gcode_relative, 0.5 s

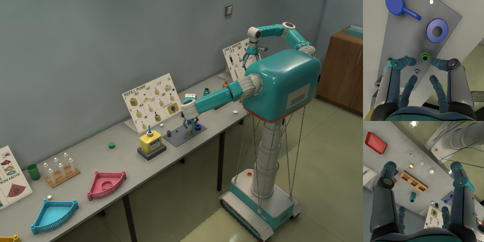R 360 -133 382, 0 1 -100, 0 100 1, 126, tips 0 -73 123, 72 0 123, 0 72 123, -72 0 123. L 378 388 77, 0 1 -100, -23 -97 -1, 43, tips 0 28 123, 28 0 123, 0 -28 123, -28 0 123. Base. Camera -982 1430 1396, 65 -47 -60, -60 -80 -3

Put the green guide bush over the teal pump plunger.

T2 G91 G1 X-0.8 Y-5.3 Z-25.7 A0.0 B0.1 C-1.2 S43.5
